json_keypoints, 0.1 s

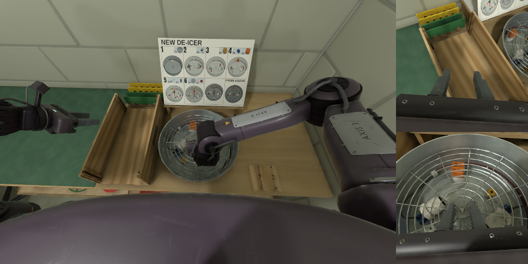R 425 11 99, 63 13 -77, 21 -98 0, 26. L 425 405 250, 56 -32 -77, -50 -87 0, 43. Base. Camera 122 5 686, 51 1 -86, 3 -100 0
{"right": {"points": [350.0, -4.2, 190.9, 420.2, 34.1, 98.5, 429.7, -11.2, 98.6]}, "left": {"points": [358.6, 443.9, 342.2, 409.4, 378.0, 250.0, 441.1, 432.8, 250.1]}, "base": [0.0, 0.0, 0.000]}

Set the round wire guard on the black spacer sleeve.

{"right": {"points": [350.2, -4.4, 187.2, 423.2, 21.1, 94.8, 427.4, 1.4, 94.9]}, "left": {"points": [358.5, 443.7, 342.3, 409.2, 377.9, 250.1, 441.0, 432.7, 250.2]}, "base": [-0.1, -0.1, 0.000]}
